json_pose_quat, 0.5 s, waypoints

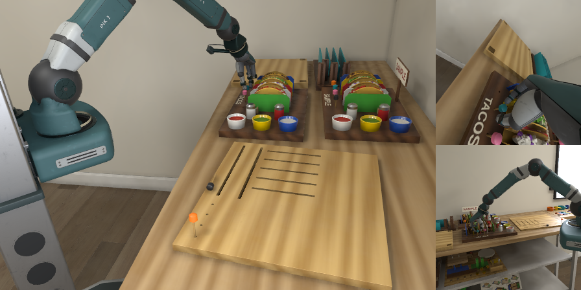R 705 115 67, -3 -18 -98, 92 39 -10, 15, tips 15 25 125, 16 68 126, 6 44 74. Base. Camera -62 -893 495, 47 75 -46, 83 -55 -6
{"arm": {"position": [0.705, 0.115, 0.067], "rotation": [0.036, 0.548, 0.832, -0.084], "gripper": 0.015, "thumb": [0.015, 0.025, 0.125], "index": [0.016, 0.068, 0.126], "middle": [0.006, 0.044, 0.074]}, "base": [0.000, 0.000, 0.000]}

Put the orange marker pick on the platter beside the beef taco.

{"arm": {"position": [0.602, 0.007, 0.149], "rotation": [0.056, 0.590, 0.800, -0.089]}}
